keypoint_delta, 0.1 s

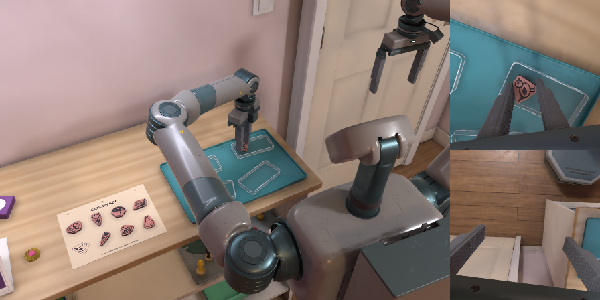R 500 757 1103, 0 100 0, -93 0 -36, 128. L 59 1041 1147, -1 100 0, 55 0 83, 34. Base. Camera 1073, 0 68 73, 100 0 0

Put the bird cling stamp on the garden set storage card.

R500500500500500500500500500 L497500502500499489510499505 B500500500
